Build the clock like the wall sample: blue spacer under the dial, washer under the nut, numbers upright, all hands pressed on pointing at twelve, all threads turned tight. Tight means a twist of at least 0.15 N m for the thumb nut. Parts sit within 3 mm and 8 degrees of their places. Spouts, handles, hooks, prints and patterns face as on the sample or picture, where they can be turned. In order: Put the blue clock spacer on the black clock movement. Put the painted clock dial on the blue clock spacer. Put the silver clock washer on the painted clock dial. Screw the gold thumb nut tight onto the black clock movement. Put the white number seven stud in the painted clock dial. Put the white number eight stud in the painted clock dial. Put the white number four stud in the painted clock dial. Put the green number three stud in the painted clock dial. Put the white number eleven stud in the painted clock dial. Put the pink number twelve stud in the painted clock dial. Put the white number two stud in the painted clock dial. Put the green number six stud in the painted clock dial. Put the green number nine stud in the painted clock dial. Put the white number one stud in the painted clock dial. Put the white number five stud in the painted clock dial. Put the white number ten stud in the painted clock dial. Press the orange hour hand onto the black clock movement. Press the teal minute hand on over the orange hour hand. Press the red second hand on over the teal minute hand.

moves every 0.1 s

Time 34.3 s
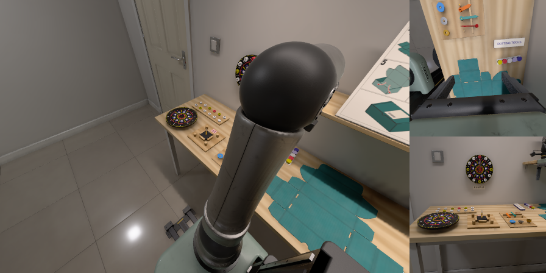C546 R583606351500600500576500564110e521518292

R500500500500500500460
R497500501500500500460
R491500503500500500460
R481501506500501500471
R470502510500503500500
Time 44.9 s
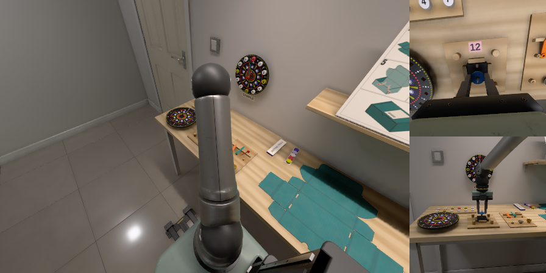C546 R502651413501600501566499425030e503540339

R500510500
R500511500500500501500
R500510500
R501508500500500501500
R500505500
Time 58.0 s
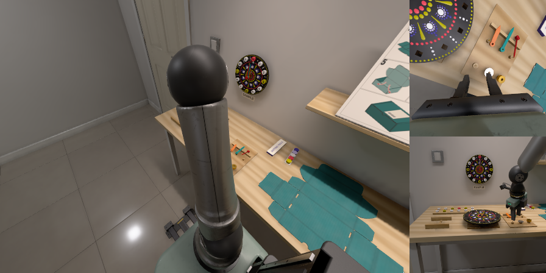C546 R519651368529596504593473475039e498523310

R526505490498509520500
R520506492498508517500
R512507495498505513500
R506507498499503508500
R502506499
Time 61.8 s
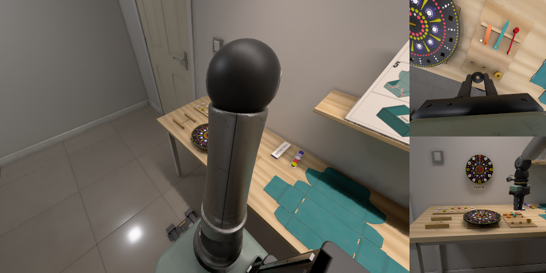C546 R528642364500600500593500464027e513520300

B549501500
B556502500
B561501500
R500500501 B563501500
B563502500
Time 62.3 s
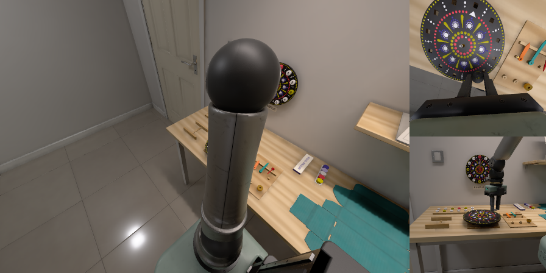C546 R528642364500600500593500464027e513520299

B560501500
B555501500
B548501500
B530501500
hold
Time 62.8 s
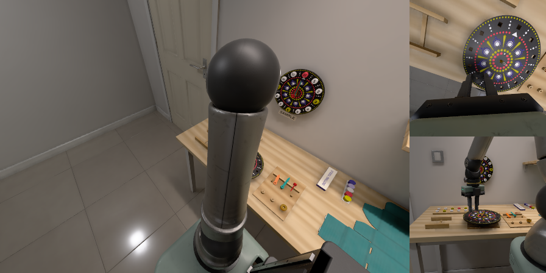C546 R529642364501600499593499464027e512520301

hold
hold
hold
hold
hold
hold
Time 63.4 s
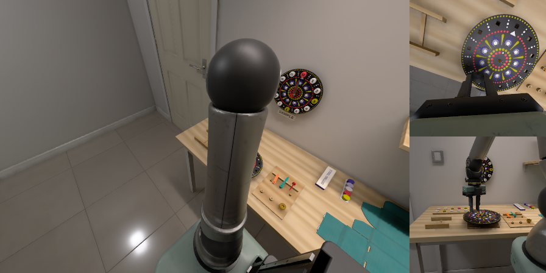C546 R528642364500600500593500464027e511520302

R503500500500502500500
R507500500500505500500
R513501499500509500500
R518501499500512500500
R521501499500514500500
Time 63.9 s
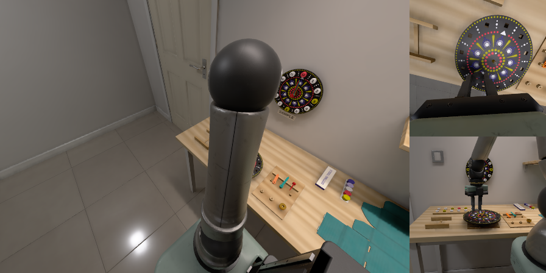C546 R534642364500600500588500452027e512520303

R523502499500515500500
R522502499500514500500
R520501500500513499500
R514501500500510499500
R508501500500506500500
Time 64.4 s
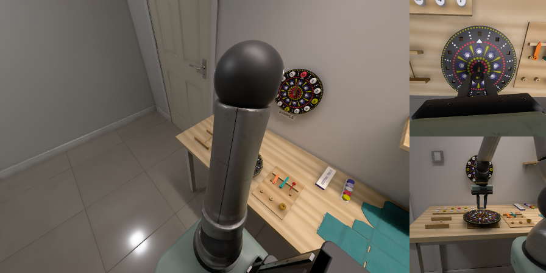C546 R545643363501600500573499432027e514521306

R504500500
R502500500500501500500
hold
R500500500
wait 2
R500505500501500501500
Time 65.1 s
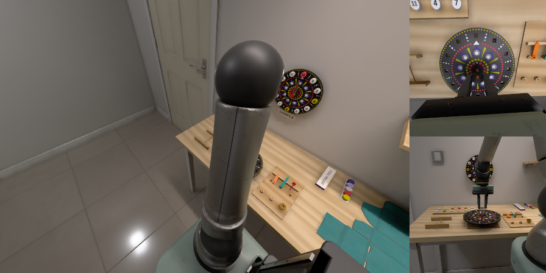C546 R546643363500600500571500430027e515521306

R500510500
R499512500501500501500
R499512500502500501500
R500509500
R500506501
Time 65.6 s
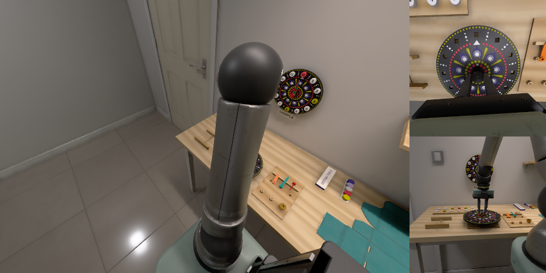C546 R546649363499600502571503430027e516523310

R500505500
R500504500
hold
hold
R500504500499500500500
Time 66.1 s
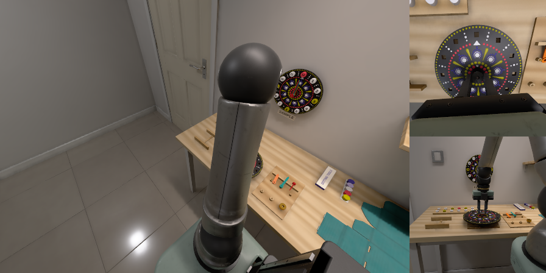C546 R546650363499600502571503430027e516523311

R500506500
R500507500498500499500
R500506499
R500504500499500499500
R500502500
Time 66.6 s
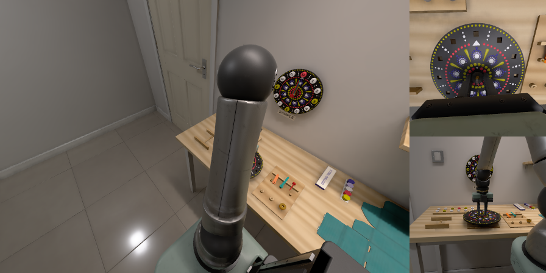C546 R546653363500600500571500430027e516524314

hold
hold
hold
R500500500500500500512
hold
hold
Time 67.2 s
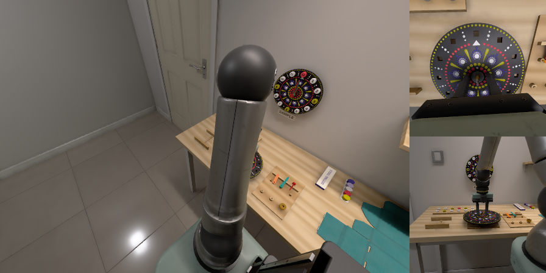C546 R546654363500600500571500430039e516525315

hold
R500499500
R501497501
R501497501500500500521
hold
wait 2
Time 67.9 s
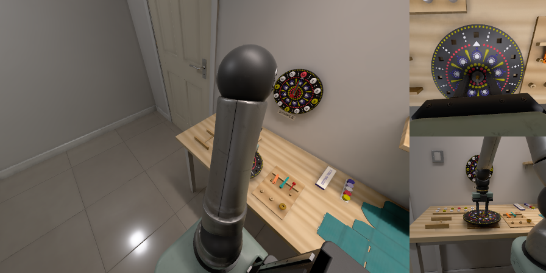C546 R546653364500600500571500430039e516524314

hold
hold
hold
hold
R500501500
R500503500
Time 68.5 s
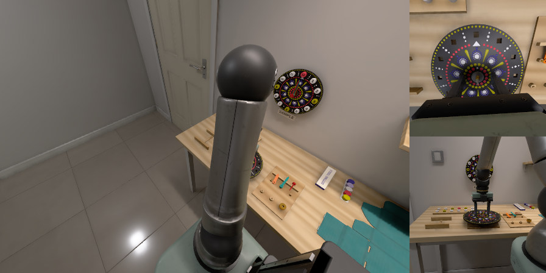C546 R546653364500600500571500430060e516524314

R500504500
hold
R500501500500499500500
R500501500500498500500
R500501500500497500500
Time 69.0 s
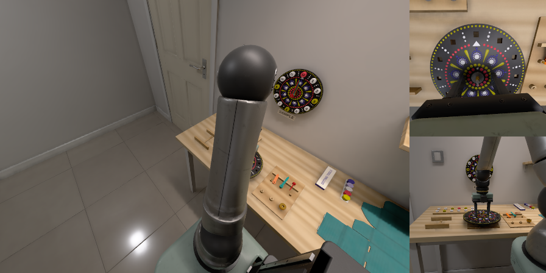C546 R546654364500600500572500431060e516525315

R500501500500496500500
R500501500500496500500
R500501500500497500500
R500501500500498500500
hold
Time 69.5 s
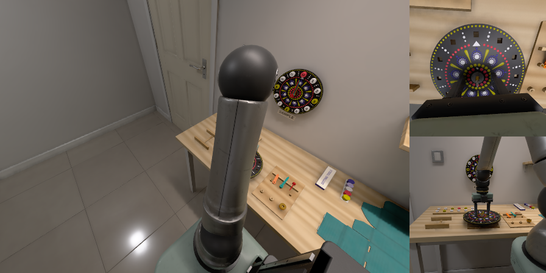C546 R546654364500600500576500435060e517525315

R500497500
R500490500
R500488500
hold
R500499500
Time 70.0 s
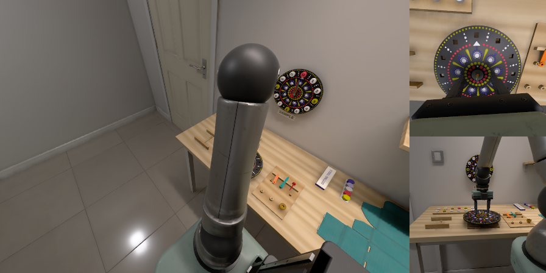C546 R546650363500600500576500435060e516523312

R500500500
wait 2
R500496500
R501490499500499500500
R503484495500497500500
R507480490500495500500
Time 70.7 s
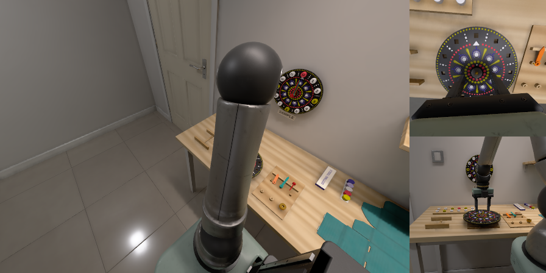C546 R546646363500600500577500437060e516522308

R513480478500491500500
R520482468500486500500
R524486462500483500500
R526491460500481500475
R526495458500481500500
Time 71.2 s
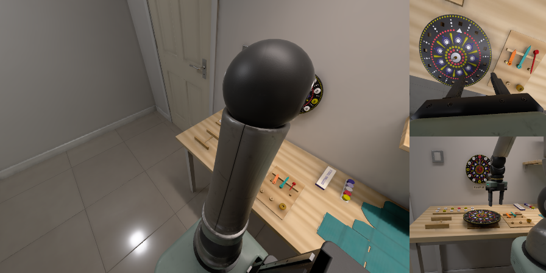C546 R557637345500600501592500460048e516518292

R526498458499481500500
R527502458499480499500
R527505458500480499500
R526508459500481500500
R526511460499482500500
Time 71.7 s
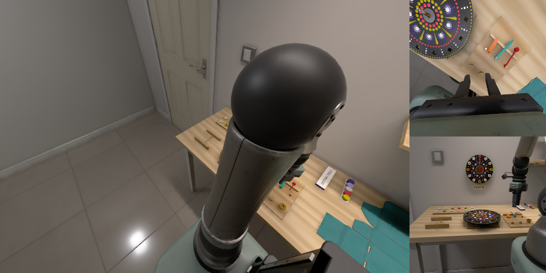C546 R571639322500600501600500496035e518517285

R525517462499482500500
R522522464500483499500
R518526472499487499500
R512527480499491500500
R507522490500494500500
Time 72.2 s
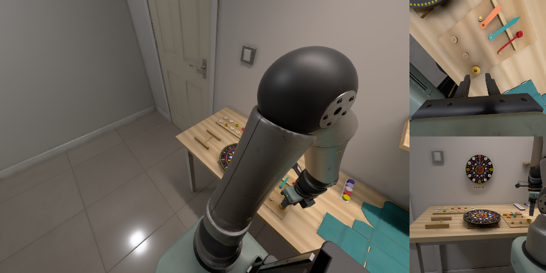C546 R582651304500600500597500523035e529520293

R503515496
R500509499
R500505500
R500502500
hold
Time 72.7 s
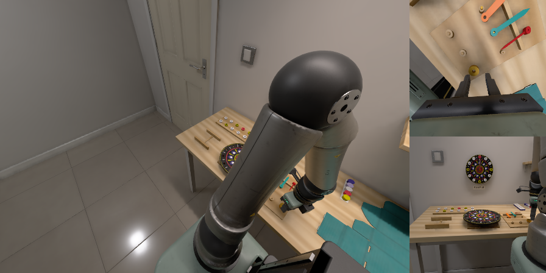C546 R583656303500600500597500525035e534522296

hold
R499496502500502500497
R498492504500505500497
R497490505499512500500
R497489504499519500500
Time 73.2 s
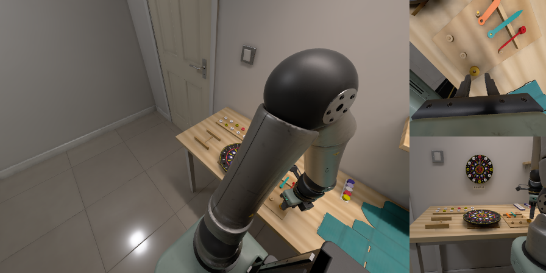C546 R582653305500600500599500515032e530521296

R497491504500523500500
R497494503500525501500
R498496503499526501500
R499497502499527500500
R499498502499527500500
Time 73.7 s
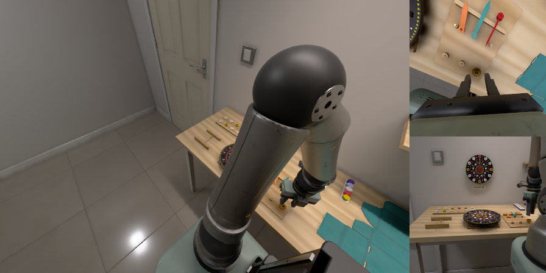C546 R581650306499600499595500468032e527520295

R499500502499526501500
R499501502499525500500
R499502501499522500500
R499503500500516500500
R500504500500510500500
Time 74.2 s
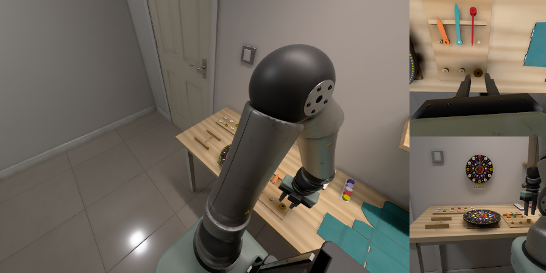C546 R580651307498600498572500431032e526521298

R499504500
R500504500
R500503500500500500500
hold
hold
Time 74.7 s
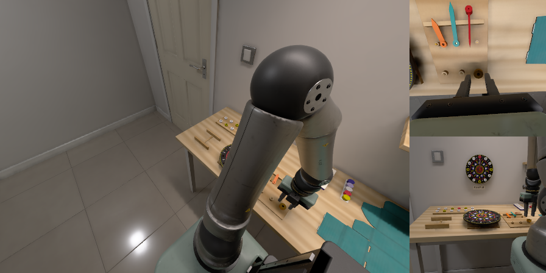C546 R580652307498600498570500428032e527521300

hold
hold
R500504499
R501510499
R501513499
R500514499
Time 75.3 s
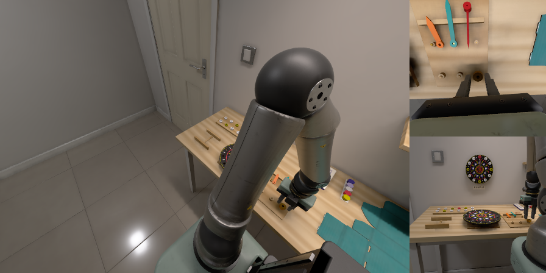C546 R580657307498600498570500428032e530523303

R500512499
R500509500
R500505500
R500502500500500500468
R500501500
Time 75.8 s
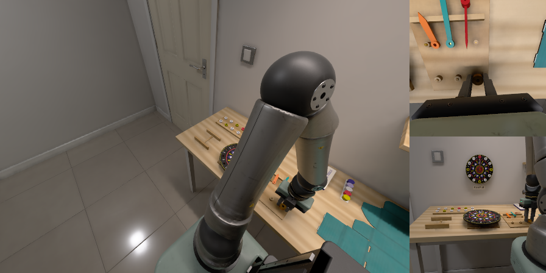C546 R580660306498600498570500428025e534525306

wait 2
R500500500
R500495500
R500489500
R498482502500496500500
R496475505500492500500
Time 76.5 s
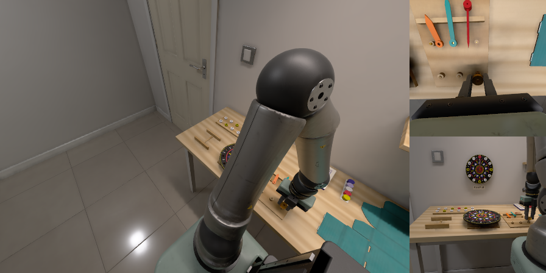C546 R580655307498600498571500430025e530522303

R493472511500484500500
R490473516501475501500
R489477519501470501500
R487482521501468501500
R486486522500467501500
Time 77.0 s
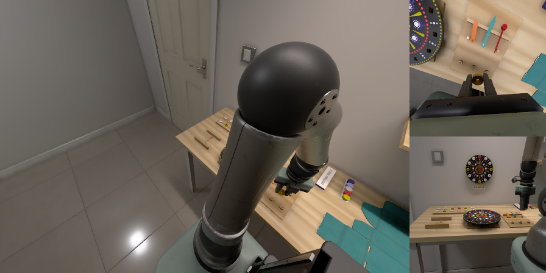C546 R575642316498600498595501470025e520518289

R487489521501467500500
R488491521501468500500
R487492522501468500500
R486493522501467501500
R487494521501467501500
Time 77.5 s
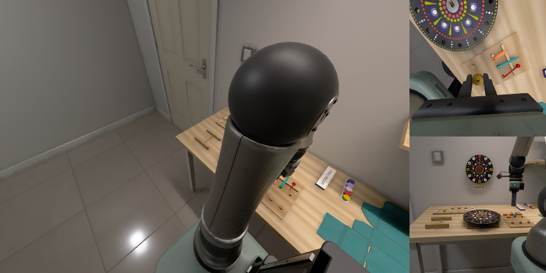C546 R567637328499600499594502533025e517517286

R487496521501468500500
R487496521501468500500
R487497521500467500500
R487498521500467500500
R487499521501468500500
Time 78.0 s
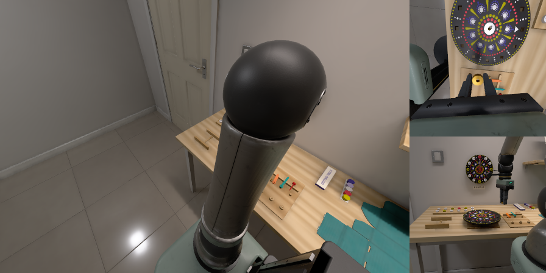C546 R560635340500600498557502582025e516517289

R487499521501468501500
R487500522501467501500
R487501521501467500500
R487502520501467500500
R487502521500467500500
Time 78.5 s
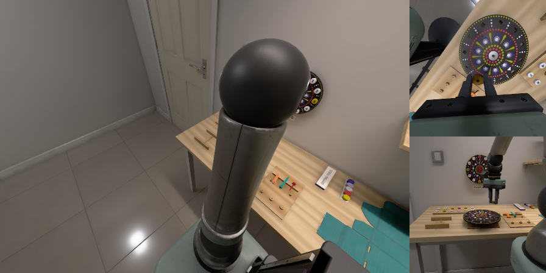C546 R553635351499600500496500600025e515518294

R487504522500468500500
R487506521501469500500
R489508518501471500500
R491509515501476500500
R494510510500485500500
